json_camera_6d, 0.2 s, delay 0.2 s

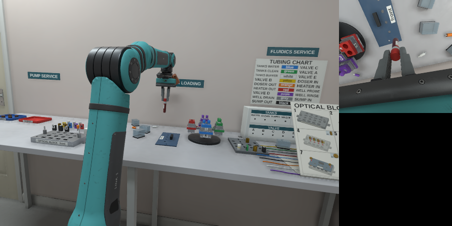R -25 -82 996, -6 98 17, -98 -9 19, 18. Base. Camera 312, 5 -98 -17
{"arm": {"position": [-0.025, -0.082, 0.996], "rotation": [-0.206, 0.151, -0.967, -0.977, -0.088, 0.194], "gripper": 0.018}, "base": [0.000, 0.000, 0.000]}

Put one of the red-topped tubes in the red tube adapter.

{"arm": {"position": [0.111, -0.079, 0.985], "rotation": [-0.159, 0.154, -0.975, -0.986, -0.082, 0.148], "gripper": 0.015}, "base": [0.000, 0.000, 0.000]}
